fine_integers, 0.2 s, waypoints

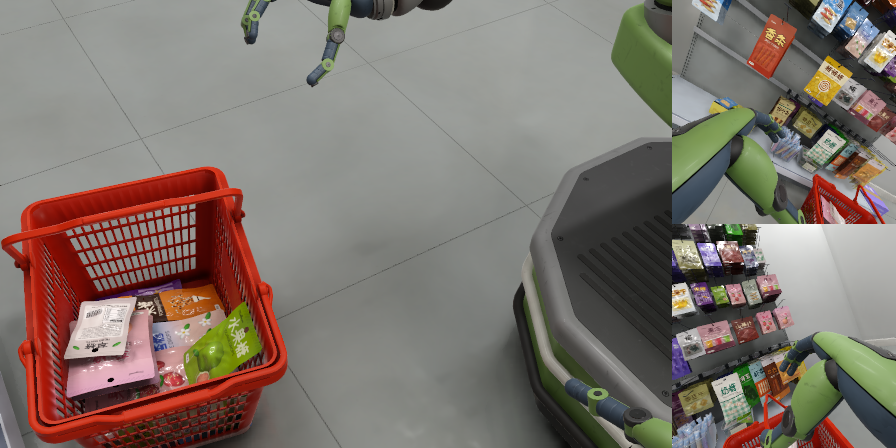R 489 -490 497, 84 36 -41, 53 -71 46, 82, tips 15 -9 144, 23 88 144, 6 89 144. L 572 111 495, 37 -84 -40, -93 -36 -10, 118, tips 15 27 141, 23 -110 144, 6 -110 144. Camera 867 278 1040, -36 -60 -71, -86 51 0
48865,-49031,49705,23049,11692,16623,8221,1539,-857,14374,2308,8836,14384,607,8894,14374,57245,11094,49487,18110,-13298,12796,11810,1511,2746,14094,2316,-11017,14383,613,-11025,14371

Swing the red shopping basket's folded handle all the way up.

52689,-45532,47216,20166,14079,13745,6752,1539,-257,14474,2307,7636,14384,607,7694,14374,57241,11096,49491,18093,-13295,12815,11810,1511,2746,14094,2316,-11017,14383,613,-11025,14371
